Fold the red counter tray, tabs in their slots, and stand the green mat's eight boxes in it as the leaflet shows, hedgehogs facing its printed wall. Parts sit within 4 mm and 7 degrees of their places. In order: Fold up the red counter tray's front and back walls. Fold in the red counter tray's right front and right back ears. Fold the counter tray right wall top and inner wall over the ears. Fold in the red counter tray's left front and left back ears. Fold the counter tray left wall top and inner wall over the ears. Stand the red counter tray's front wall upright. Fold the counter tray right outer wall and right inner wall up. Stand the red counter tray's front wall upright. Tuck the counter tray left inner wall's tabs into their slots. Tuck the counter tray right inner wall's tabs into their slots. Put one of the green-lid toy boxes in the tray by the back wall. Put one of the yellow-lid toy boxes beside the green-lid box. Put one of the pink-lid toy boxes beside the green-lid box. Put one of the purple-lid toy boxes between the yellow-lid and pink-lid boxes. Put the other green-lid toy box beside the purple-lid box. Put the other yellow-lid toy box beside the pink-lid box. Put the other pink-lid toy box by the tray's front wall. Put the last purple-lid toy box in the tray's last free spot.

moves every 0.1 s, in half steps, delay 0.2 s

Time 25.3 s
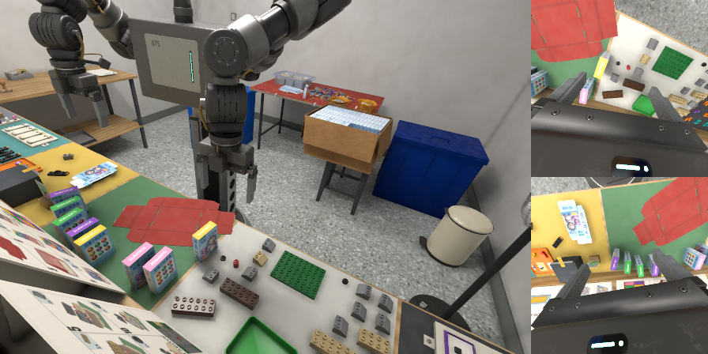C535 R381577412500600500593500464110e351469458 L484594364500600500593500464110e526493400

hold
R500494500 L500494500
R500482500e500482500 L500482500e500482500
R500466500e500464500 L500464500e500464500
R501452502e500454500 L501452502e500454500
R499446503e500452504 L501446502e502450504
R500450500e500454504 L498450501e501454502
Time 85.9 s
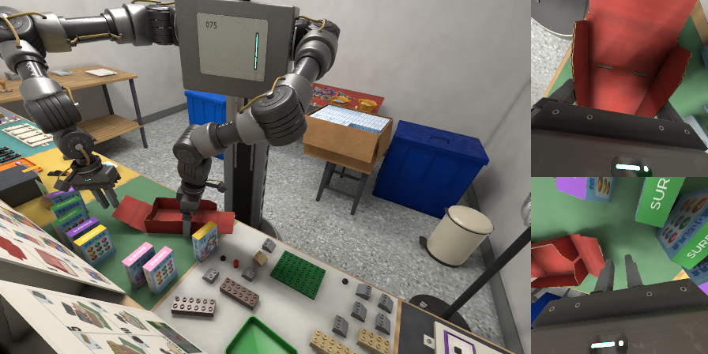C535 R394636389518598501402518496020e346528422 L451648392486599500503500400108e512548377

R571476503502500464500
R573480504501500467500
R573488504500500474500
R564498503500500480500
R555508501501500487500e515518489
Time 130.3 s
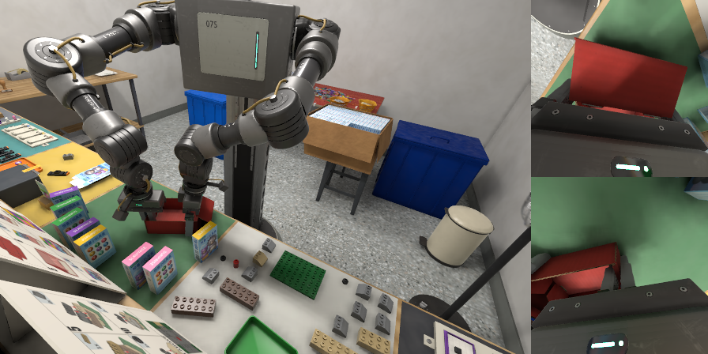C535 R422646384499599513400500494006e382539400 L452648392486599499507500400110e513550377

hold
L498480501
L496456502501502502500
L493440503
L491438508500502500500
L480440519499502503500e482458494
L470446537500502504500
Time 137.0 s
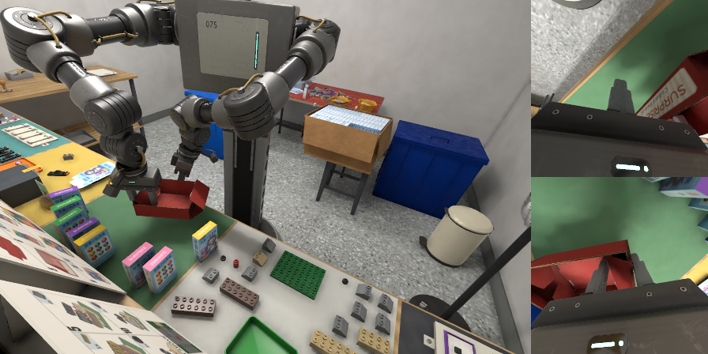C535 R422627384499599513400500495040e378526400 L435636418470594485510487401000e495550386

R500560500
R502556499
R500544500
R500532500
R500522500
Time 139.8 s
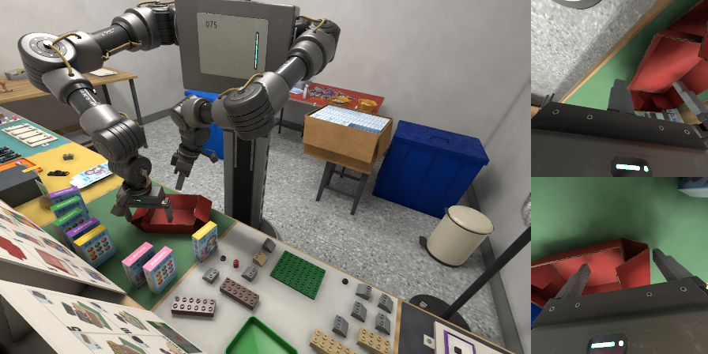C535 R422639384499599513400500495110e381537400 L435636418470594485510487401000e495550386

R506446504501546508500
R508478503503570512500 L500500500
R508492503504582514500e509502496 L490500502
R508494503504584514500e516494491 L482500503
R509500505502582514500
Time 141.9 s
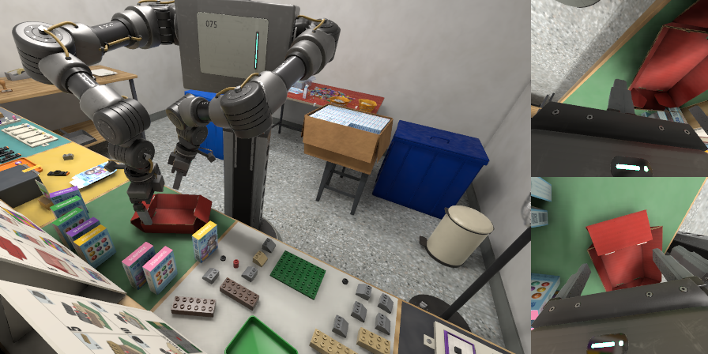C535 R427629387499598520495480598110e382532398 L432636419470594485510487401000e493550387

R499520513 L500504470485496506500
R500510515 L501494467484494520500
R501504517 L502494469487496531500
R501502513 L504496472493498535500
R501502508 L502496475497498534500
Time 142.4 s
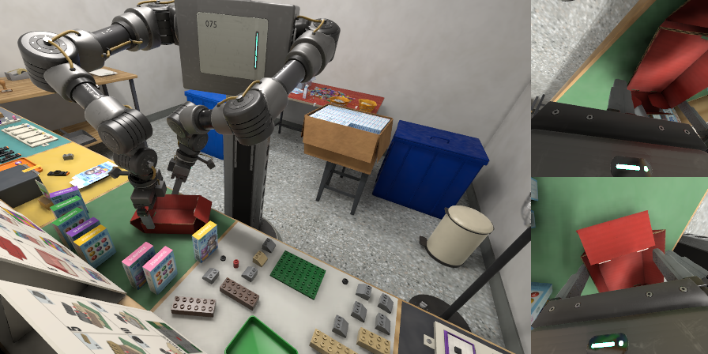C535 R427636389499598520495480598110e382536399 L432640413467591475513478403000e496555387

R501502506 L502496480498500525500
L501496487500500515500
R498500505 L499498494
L498500496499500503500
hold
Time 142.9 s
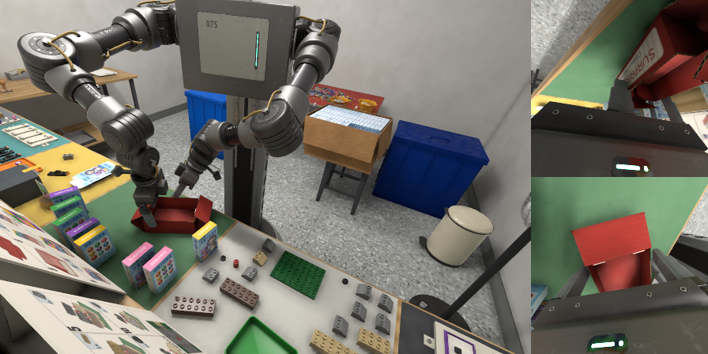C535 R427636391499598520495480598110e381537400 L433639407447580472520479404000e512557381

hold
R502510504489502500500
R503520503478504499500
R502530504473504498500 L501498502500502500500
R501534502475502498500 L503498507500506500500e497490497
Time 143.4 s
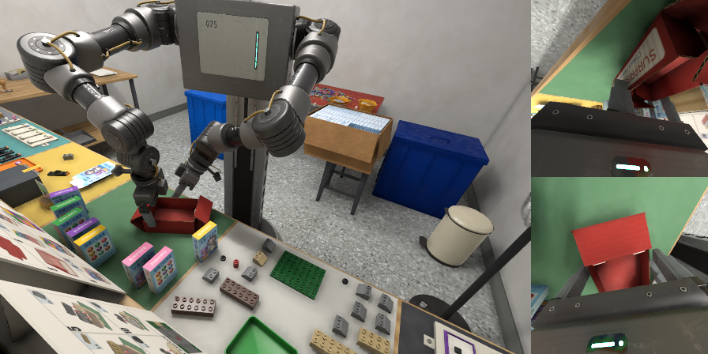C535 R427637391499599517496483599110e380537400 L433640407446579471520479404000e512557380

R501532502486500493500 L503498518500504496500e488498503
R500526500495500489500 L505496528502502490500e474500511
R500524500500500485500 L523484538510506476500e460480508
R498520501501500482500 L548472536516510461500e453458502
R498516501501500487500 L569458519520508450500e459432491
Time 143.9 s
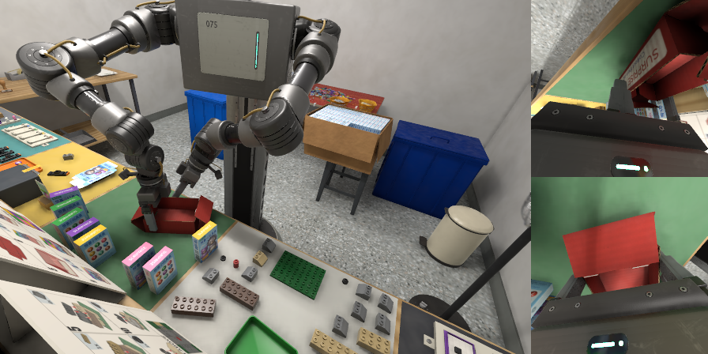C535 R427644391504600500497500600110e374543405 L434639410448581474517479404000e510556381

R498514501501500493500 L582448500525506446500e472406481
R502508499500500496500 L562458493518504460500
L531482496
hold
L501500502501500497500
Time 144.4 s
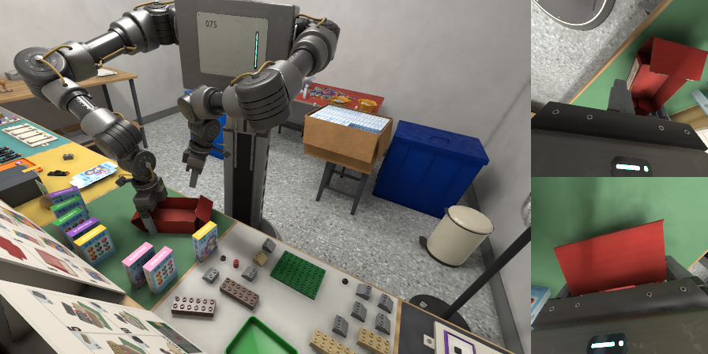C535 R427648391514599499497501600110e368547409 L449629414480598491504492400000e502540378

hold
hold
R500502500500500500495 L530488489495532504528
L557478480489564509500
L567476474484578513500
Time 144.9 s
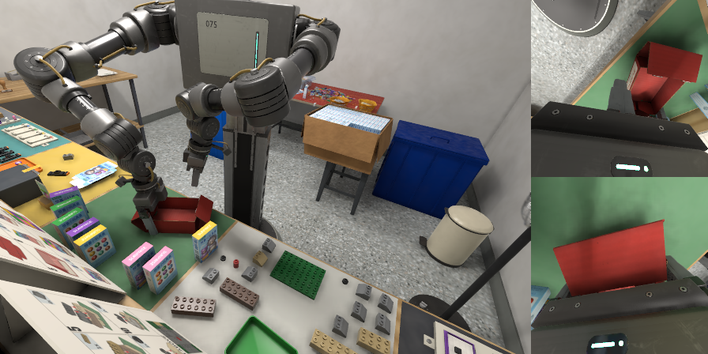C535 R427648391514599500497501600110e368547409 L450629414483598493504493400000e502539378

L559482471483576516500
L544494466479574518500e624508474
R500502500500500500495 L531502461474572520500e631524486
L524506459473570522500e638532498
L521506458473568522500
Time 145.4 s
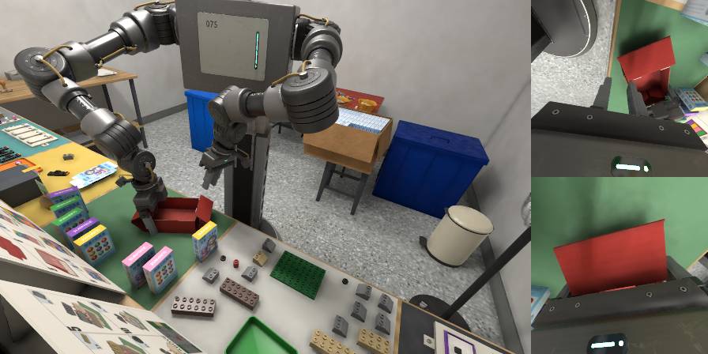C535 R427648391514599500497501600108e368547409 L464624407467594494446476419028e528537369

L519514457469566524500
L512520462469560524500
L504526468473550522500
L494528475476536521500
L493524483483524516500
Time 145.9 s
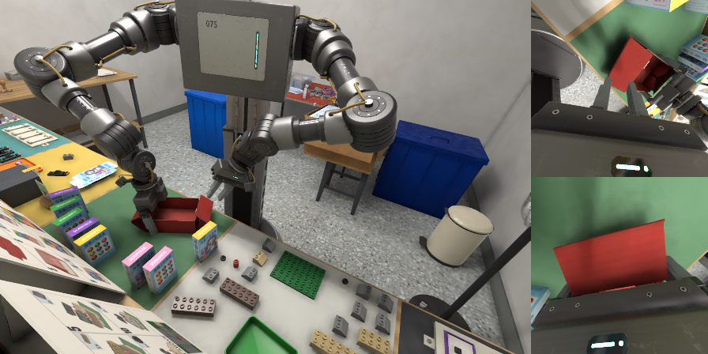C535 R427648391514599500497501600108e368547409 L470627397446584497419448472028e561547373

L494516492489514511500
L496508495493508505500
hold
hold
L500500500501500502500
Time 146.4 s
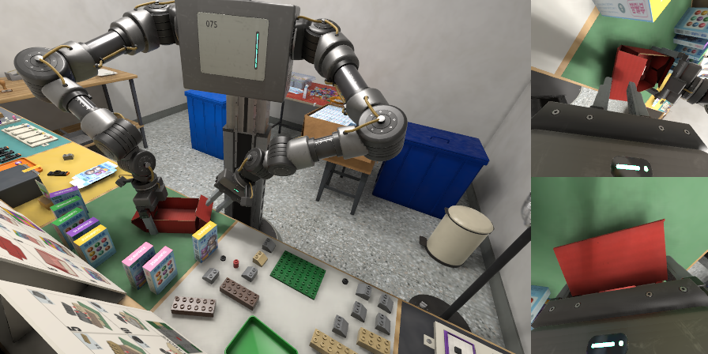C535 R427648391514599500497501600108e368547409 L469632393436577498423436497028e570554377

hold
hold
L497516503500498500500
L493532505e487520505
L486536504500498500500
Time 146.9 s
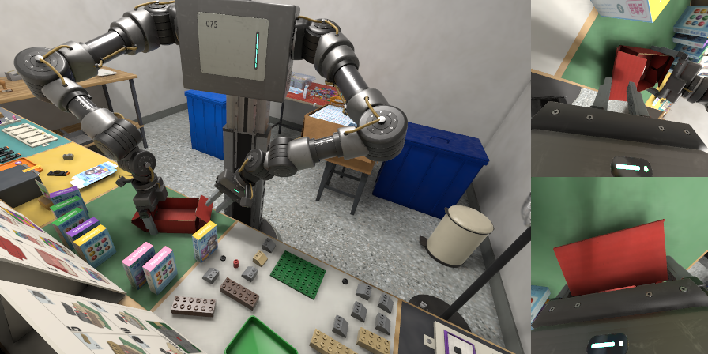C535 R427648391514599500497501600108e368547409 L469632393435576498424435498028e570554378

L478524500
L474510500499500498500
L471496499500500496500
L471492497501500491500
L471492499501500491500
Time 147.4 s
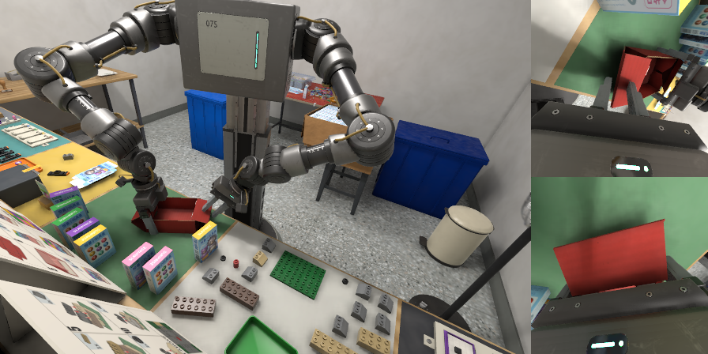C535 R427648391514599500497501600108e368547409 L465638393436576498424436497028e565559378

L474490500501500491500
L478490499500500489500
L480492498500500489500
L484496498501500491500
L491498499
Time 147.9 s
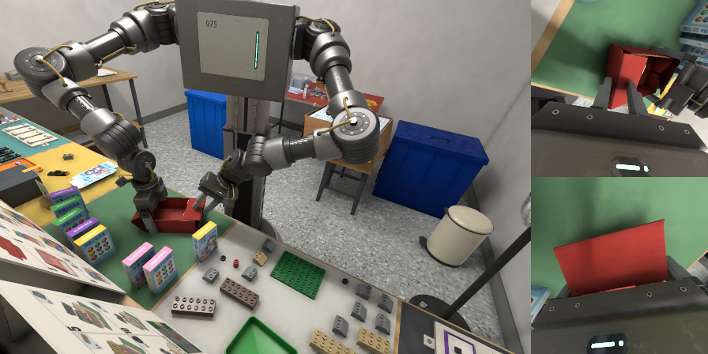C535 R427648391514599500497501600108e368547409 L458636393442581498419442497028e554555374

hold
hold
L498500501
L498502501501500497492
L498508501500500485500
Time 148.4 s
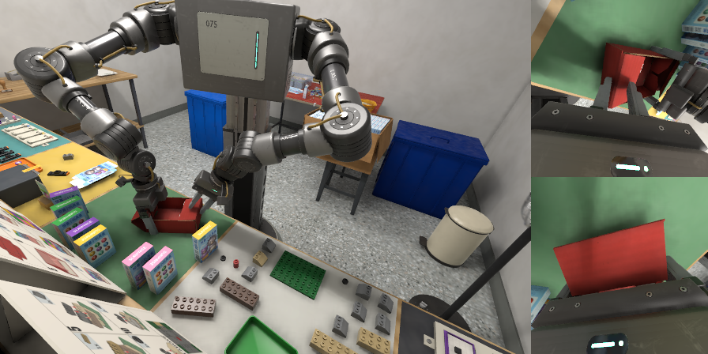C535 R427648391514599500497501600108e368547409 L456636393445584498416445497028e549553373

L500514500501500471500
L498518501500500465500
L496520500501500462500
L496522500502500464500e398474506
L497522499502500464500
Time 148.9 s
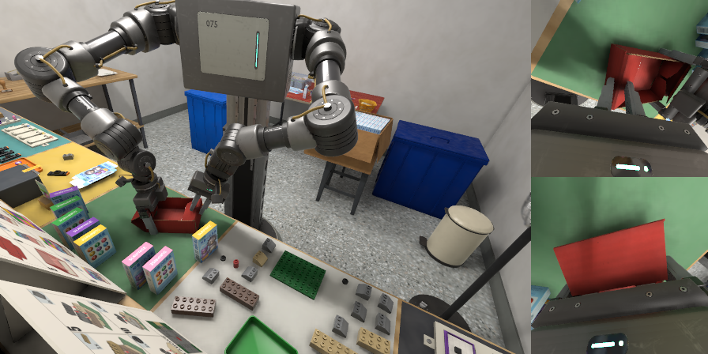C535 R427648391514599500497501600108e368547409 L456637393460592499409460496020e537548372

L497522499500500463497
L497524499500500465490
L498524501502500473500
L496524502501500482500
L496518502501500493508
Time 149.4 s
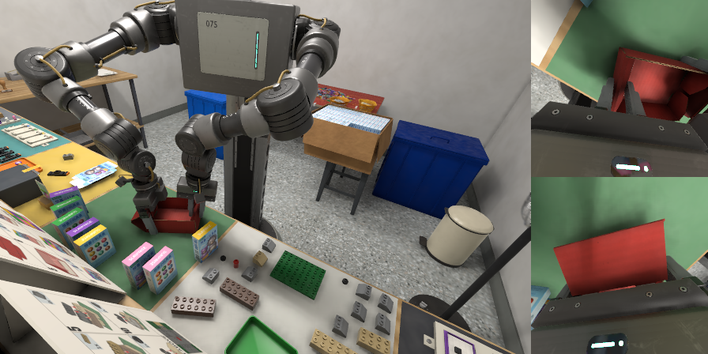C535 R427648391514599500497501600108e368547409 L456643393492600500400492496019e512544375

L498508501500500500500
L500502500
hold
hold
hold
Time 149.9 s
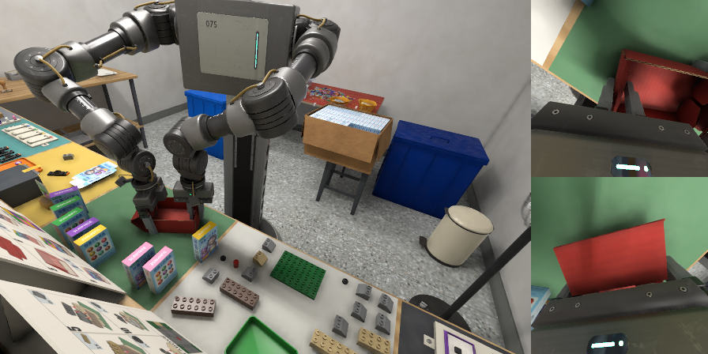C535 R427648391514599500497501600108e368547409 L456645393500600500400500496020e506545378

hold
hold
L504496500499500498500
L507492501500500496500
L507490501500500496500
L506492499500500496500
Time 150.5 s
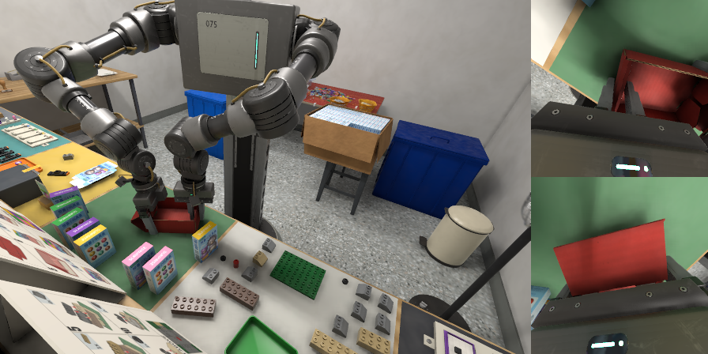C535 R427648391514599500497501600108e368547409 L457645393500600500400500496020e507545378

L506494499499500494500
L504496500
L504500500501500497500
L504506500
L506508499
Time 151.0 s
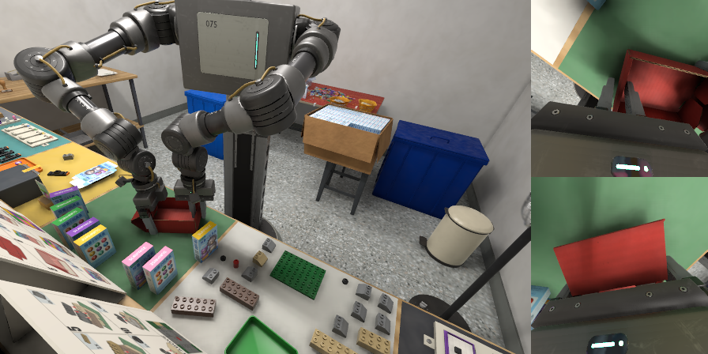C535 R427648391514599500497501600108e368547409 L458643393504600500400504496020e505543378

L504510500
L504508500
L504508500
L504508500
L504508500
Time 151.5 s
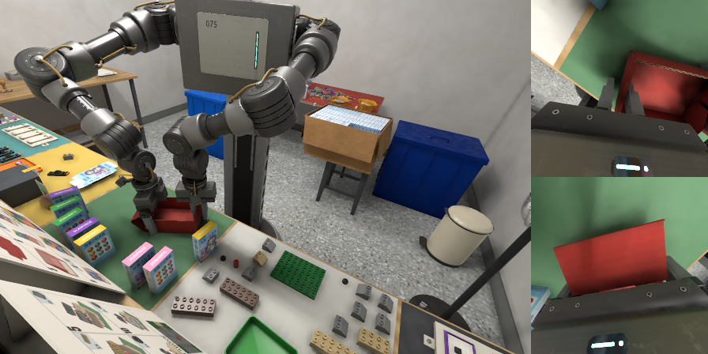C535 R427648391514599500497501600108e368547409 L459645393505600500400505496020e506544378

L506508499
L508508499
hold
L506506499
hold
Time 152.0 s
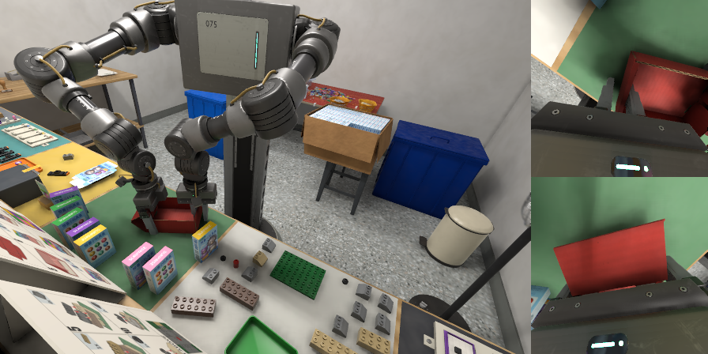C535 R427648391514599500497501600108e368547409 L459646393504600501400504496020e506545378

L506504499
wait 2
L502502499500500500500
L495500498499500503500
L487500499500500504500
L482498499501500506500
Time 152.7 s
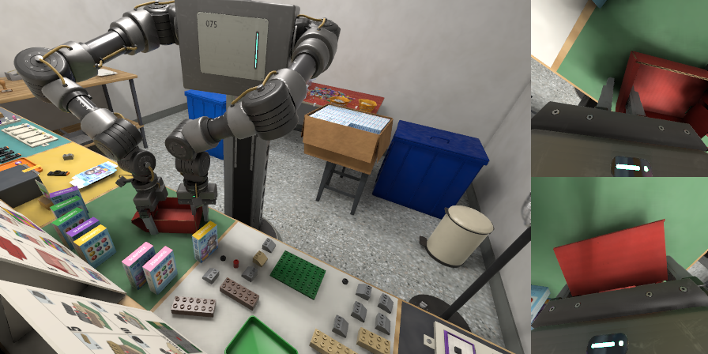C535 R427648391514599500497501600108e368547409 L460647393504600501400504496020e507546378

L487498499500500504500
hold
hold
hold
L497498499
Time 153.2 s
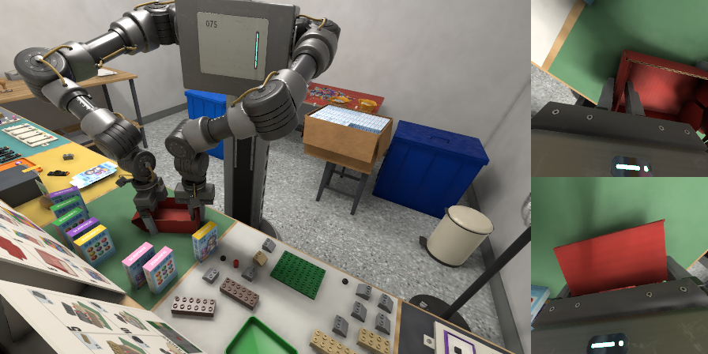C535 R427648391514599500497501600108e368547409 L457647393500600500400500496020e507546378

L493494499
hold
hold
L498498501
hold
R500504500
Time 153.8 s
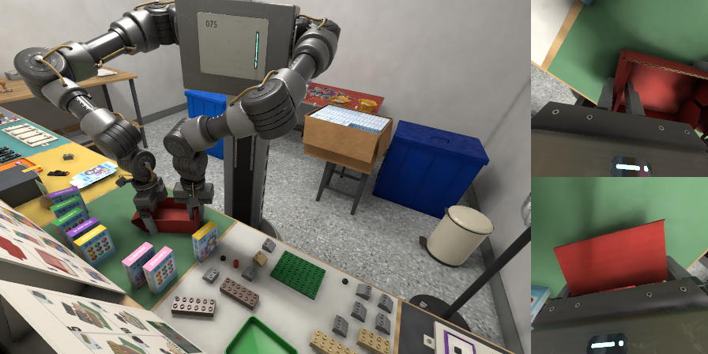C535 R427648391514599500497501600108e368547409 L456646393500600500400500496020e506546378

R500504500501500502500 L498500501
Re509494496 Le499494503
Re510492498 Le498490505
Re510492502 Le497490508
R500506500e512492502 L498502501e498490510
Re512490503 Le498488510
Re513490505 Le497488512
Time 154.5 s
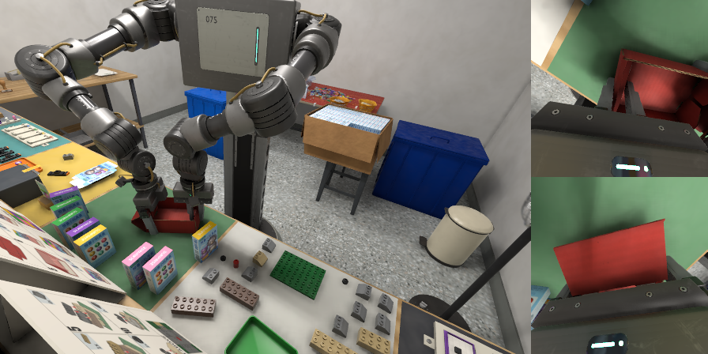C535 R427648391514599500497501600108e369545409 L456646393500600500400500496020e505544379

Re515488505 Le497486512
Re515488505 Le497486512
R500504500e515488505 Le497486512
Re516490506 Le497486514
Re515490505 Le497488512
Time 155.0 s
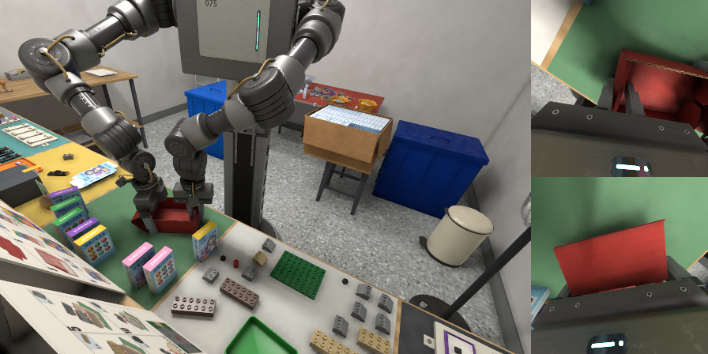C535 R427648391514599500497501600108e372541410 L456646393500600500400500496020e504541383

Re512492503 L499498498e498488510
R500502500e510494502 Le499490507
Re507496501
hold
hold
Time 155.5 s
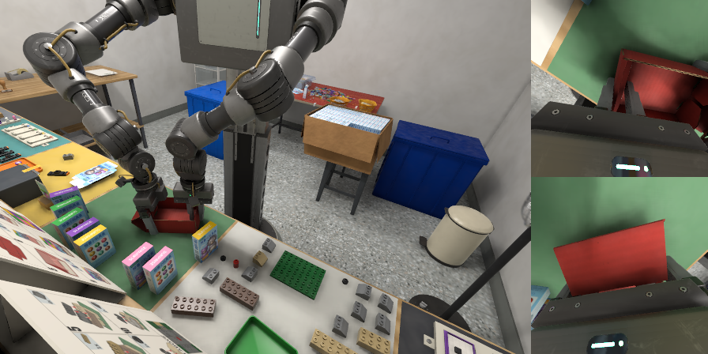C535 R427648391514599500497501600108e375539411 L456646393500600500400500496020e503538386

L499498498498500501500
L499498494489500500500e505506502
L501498487478500500500e507514506
L504498483469500498500e507520510
L507496480462500499500e499524513
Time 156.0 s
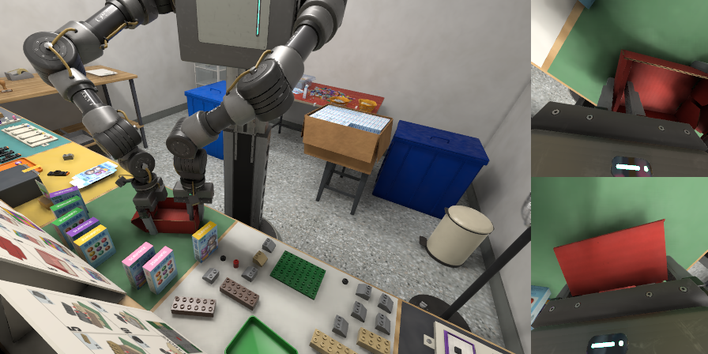C535 R427648391514599500497501600108e375538411 L456646392500600495400500496020e503538386

L505496481462500499500e496526517
L505496481462500499500e494528522
L505496481462500499500e494532527
L505494481462500499500e495534528
L504494483467500499500e496534528
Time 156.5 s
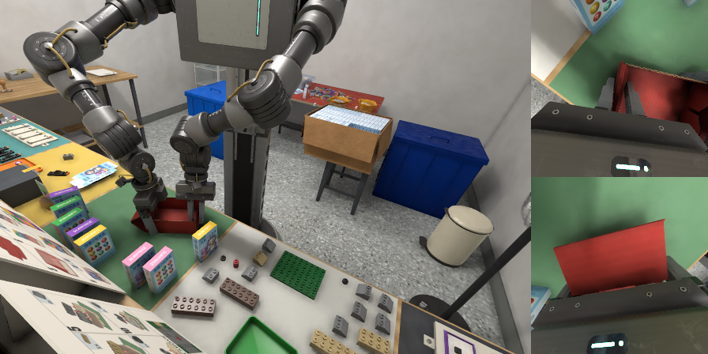C535 R427648391514599500497501600108e375538411 L457645387501593463400500496020e503544390

L503494486471500499500e498532527
L503496488475500498500e499528524
L502496490480500498500e500524520
L502498495487500499500e504518514
hold
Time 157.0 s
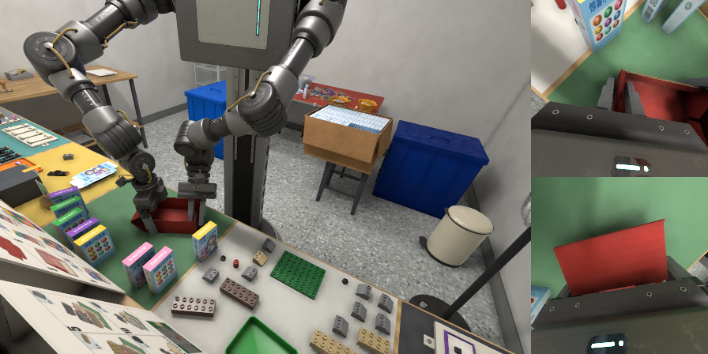C535 R427648391514599500497501600108e375538411 L458643383502580440400500496020e503553397

L502500499
L502500499498500501500
hold
hold
L501498497500500500497
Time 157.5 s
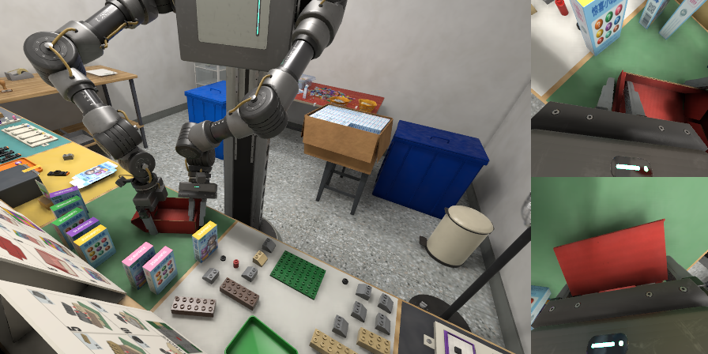C535 R427648391514599500497501600108e375538411 L458643382502577436400499496020e503555398

L500496496
L500496496
hold
L501502497500500500497
L501506497
L502506499499500498497
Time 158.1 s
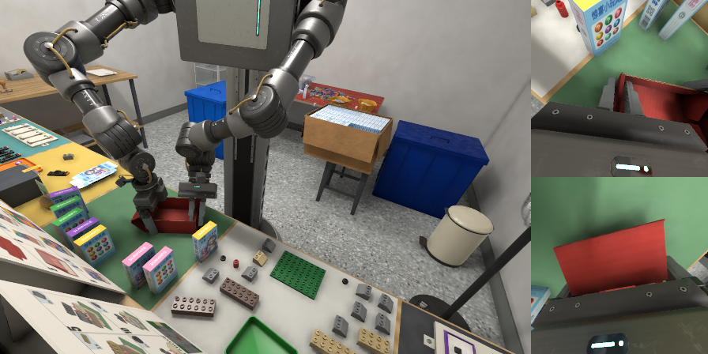C535 R427648391514599500497501600108e375538411 L458642382502577436400499496017e504555398

hold
L498500501500500500497
hold
L500500500
L500504500
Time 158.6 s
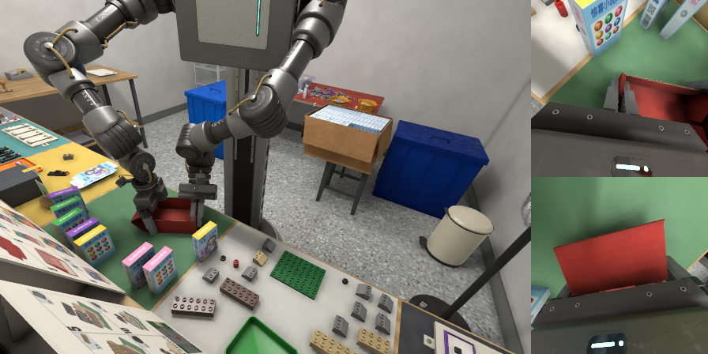C535 R427648391514599500497501600108e375538411 L458643382502577436400500496006e503555398

L500508500
L500512500
L500512500
L500510500
L500510500498500501500
L499510498496500500500e503510507
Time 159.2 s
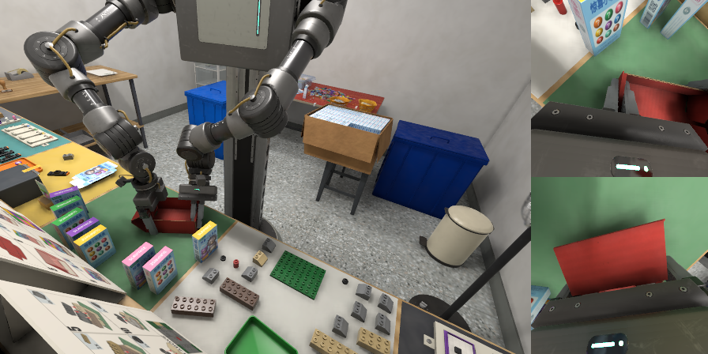C535 R427648391514599500497501600108e375538411 L458645382502577436400500496007e503555399

L499510498496500500500e506512508
hold
hold
hold
L501510497494500501519
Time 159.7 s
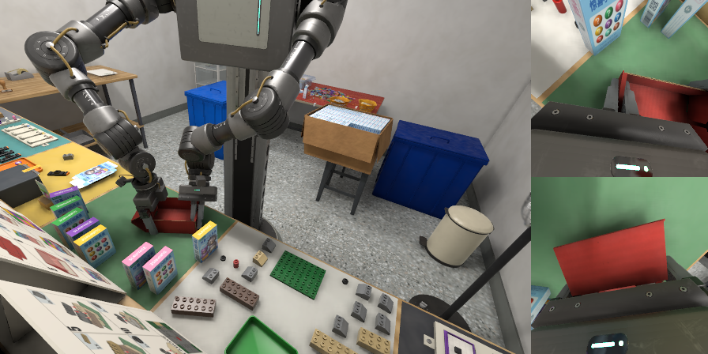C535 R427648391514599500497501600108e375538411 L458645382502577436400500496007e504556399

hold
L501510497493500499500
hold
L501504497496500500500
L502498499497498499500
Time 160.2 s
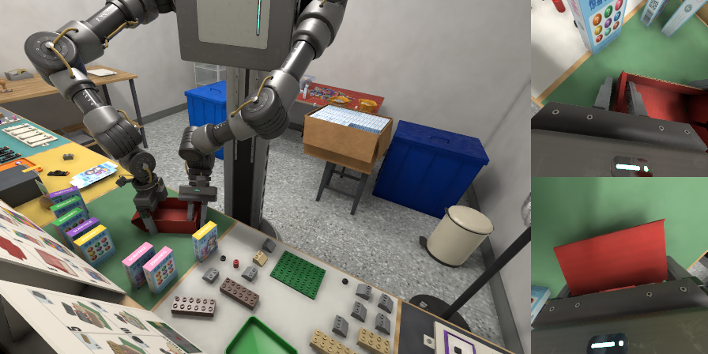C535 R427648391514599500497501600108e376538411 L458645382502577436400499496026e504556399

L502490499497498499500
L501486497
L501490497497500499500
L500496500
hold
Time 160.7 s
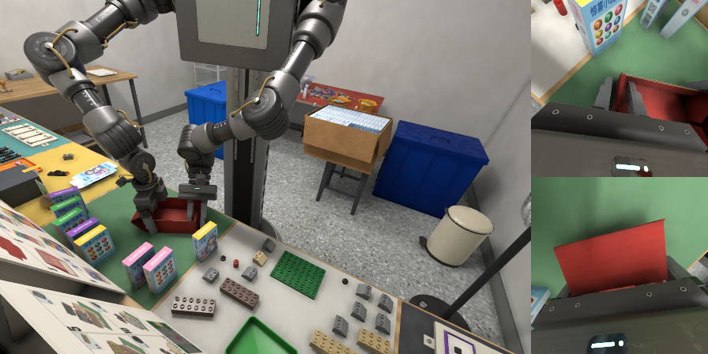C535 R427648391514599500497501600108e375538411 L458643382502577437400500496026e505556398

hold
L500498500500500500497
hold
L500498500
L500500500500500500497
L500506500
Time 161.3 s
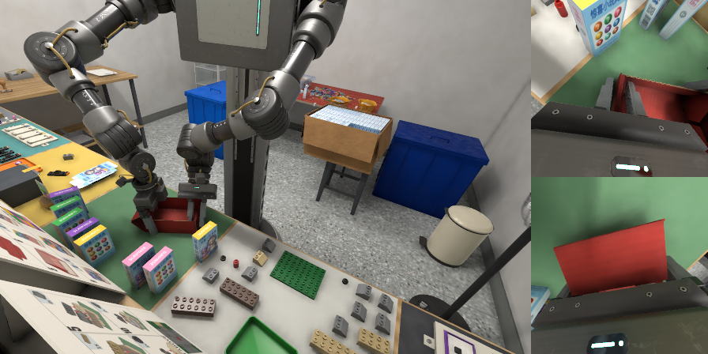C535 R427648391514599500497501600108e376538411 L458643382502577437400500496023e505556398

L500510500500500500497
L500512500
L500512500500500500497
L500510500
L502508499497500499497
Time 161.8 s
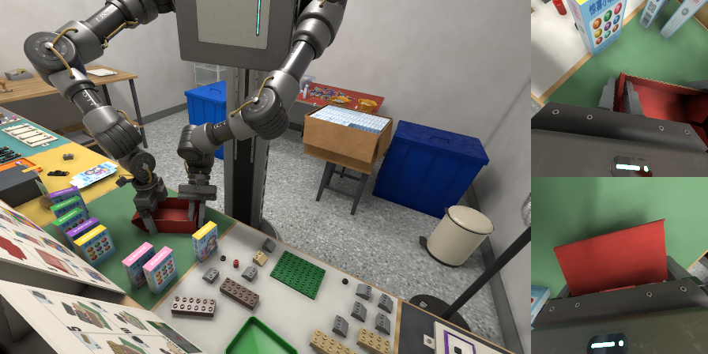C535 R427648391514599500497501600108e376538411 L458644382502577436400500496017e505556399

L502508499496500500500
L501508497494500501497
hold
hold
hold
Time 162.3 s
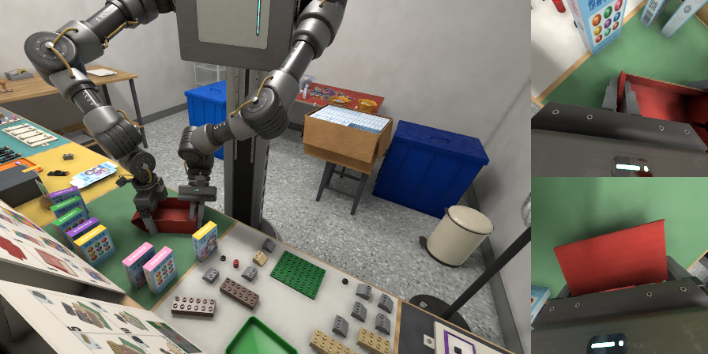C535 R427648391514599500497501600108e375538411 L458645382502577436400499496009e504556399

R500502500500498500510 L499508498495502498497
hold
L499508498
hold
hold
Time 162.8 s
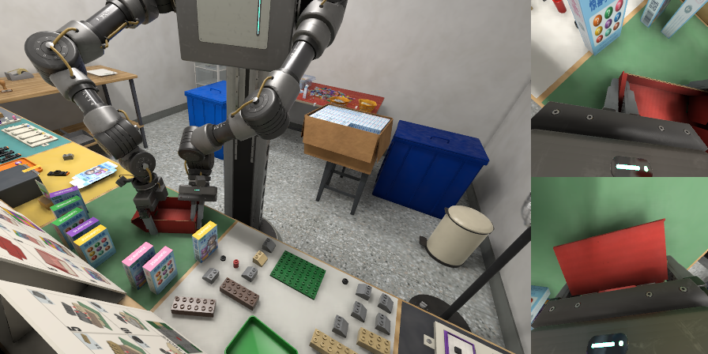C535 R427648391513599500497501600110e376538411 L458645382502577436400500496006e504556399

L501508497494500501506
hold
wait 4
L500508500495500498522
hold
L502506499493500494500
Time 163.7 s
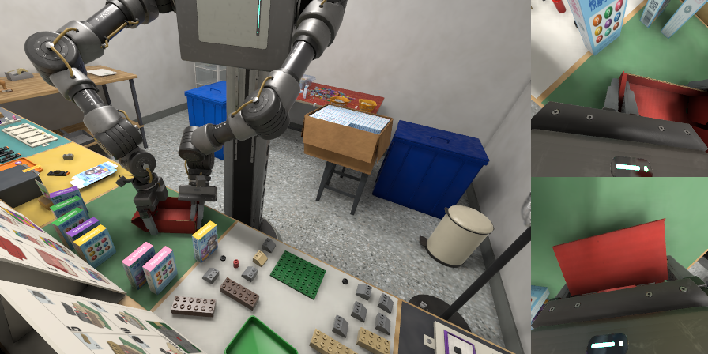C535 R427648392514599500497501600110e376538411 L458645382502577436400499496006e505556399

L504506498491500489500e489518524
L506506499491500484500
L506508499492500482500e488524533
L506508499492500482500e487524536
L506510498491498484500e484520533
